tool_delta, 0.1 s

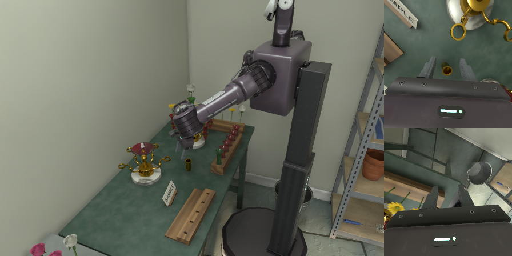R 348 793 1732, 0 100 0, 100 0 8, 44. L -82 841 1170, -26 96 5, -45 -17 88, 53. Base. Camera 984, -1 51 86, 100 3 0

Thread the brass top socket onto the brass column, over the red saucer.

R500500500 L487501504507495468500 B500500500
